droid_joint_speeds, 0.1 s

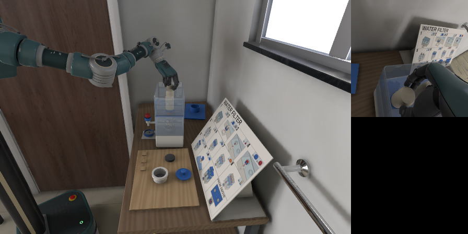R joints 67 25 -55 61 27 -99 101, 711 -241 266, 11 13 -98, 22 -97 -10, 37, tips 13 19 124, 24 71 126, 6 71 125, -9 40 60, -21 39 55. Torso joints 794. Base. Camera 138 -1043 628, 53 70 -49, 80 -60 0

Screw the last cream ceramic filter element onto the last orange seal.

[-0.04, 0.50, -0.12, 0.33, 0.76, 1.06, -1.81, 0.58, -0.002, -0.023, 0.003, 0.000, 0.012, -0.001, 0.000, 0.015, -0.001, 0.000, 0.000, 0.000, 0.000, 0.000, 0.000, 0.013, 0.000, 0.000, 0.00]
